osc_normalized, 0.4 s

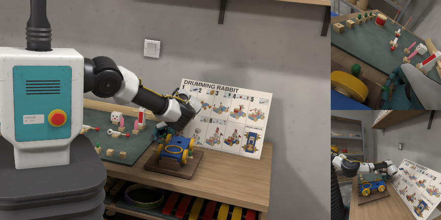R 371 -554 5, -10 9 -99, 67 75 0, 2, tips 18 34 106, 18 57 108, 6 45 65, -10 41 58, -21 41 52. Base. Camera -1039 92 690, 86 -40 -32, -39 -92 9

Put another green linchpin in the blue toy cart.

[0.008, 0.007, 0.069, 0.000, 0.000, 0.000, 1.00, 0.000, 0.000, 0.000, 0.000, 0.000, 0.000, 0.000, 0.000, 0.000, 0.000, 0.000, 0.000, 0.000, 0.000, 0.000, 0.000, 0.000, 0.000]
